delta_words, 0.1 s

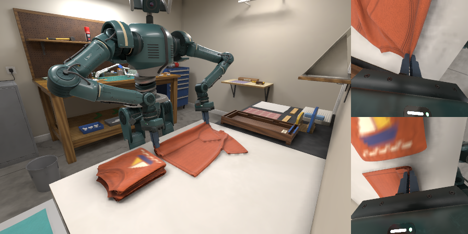R -81 384 664, 19 96 -18, -69 26 67, 4. L 196 385 951, 19 96 -18, -69 26 67, 4. Base. Camera 430, 1 35 94, 100 -1 0

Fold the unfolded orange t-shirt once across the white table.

R left 8 down 7 away 7 tipnear 1 open 1 L left 8 down 7 away 7 tipnear 1 tipright 1 close 4 B500500500
